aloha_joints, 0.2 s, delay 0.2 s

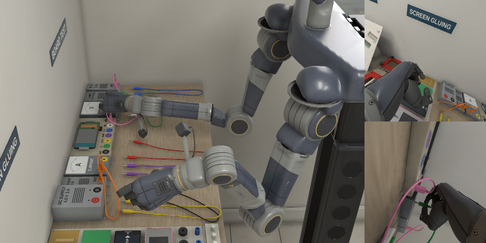R joints -6 23 12 71 -65 -36 -11, 637 -383 64, 24 -91 -35, 97 23 7, 1, tips 17 35 106, 19 56 108, 7 45 63, -10 43 56, -22 42 51. L joints 26 26 8 117 34 -90 40, 514 296 243, 50 -63 -59, -78 -62 0, 14, tips 17 -27 106, 17 -68 108, 6 -44 74, -10 -40 66, -21 -39 60. Torso joints 614. Base. Camera 430 1170 999, -3 -83 -55, -100 3 1
[0.460, 0.450, 0.139, 2.038, 0.598, -1.573, 0.694, 0.15, 0.017, -0.027, 0.106, 0.017, -0.068, 0.108, 0.006, -0.044, 0.074, -0.010, -0.040, 0.066, -0.021, -0.039, 0.060, -0.102, 0.407, 0.212, 1.247, -1.132, -0.628, -0.195, 0.01, 0.017, 0.035, 0.106, 0.019, 0.056, 0.108, 0.007, 0.045, 0.063, -0.010, 0.043, 0.056, -0.022, 0.042, 0.051, 0.614, 0.000, 0.000, 0.000]

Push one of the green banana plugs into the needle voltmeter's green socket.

[0.460, 0.450, 0.139, 2.038, 0.598, -1.573, 0.694, 0.15, 0.016, -0.027, 0.107, 0.018, -0.068, 0.108, 0.006, -0.044, 0.074, -0.010, -0.040, 0.066, -0.021, -0.039, 0.060, -0.097, 0.408, 0.212, 1.236, -1.141, -0.619, -0.183, 0.00, 0.019, 0.042, 0.103, 0.020, 0.050, 0.105, 0.007, 0.046, 0.063, -0.011, 0.042, 0.056, -0.021, 0.041, 0.052, 0.614, 0.000, 0.000, 0.000]
